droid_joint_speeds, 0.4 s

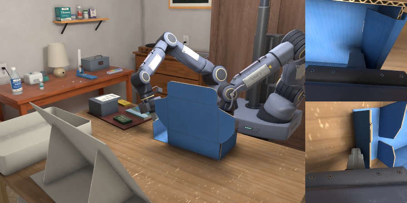R joints 24 45 26 76 -12 65 -2, 553 -213 38, -2 45 -89, -4 89 45, 0. L joints -8 45 14 91 -46 48 50, 541 84 16, 21 1 -98, -5 100 0, 0. Torso joints 463. Base. Camera 1479 532 570, -72 -61 -33, -64 77 -1

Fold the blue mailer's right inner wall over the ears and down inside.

[-0.29, -0.16, -0.09, 0.04, -0.14, 0.06, 0.30, 1.00, 0.00, 0.00, 0.00, 0.00, 0.00, 0.00, 0.00, 1.00, 0.000, 0.000, 0.000, 0.000]
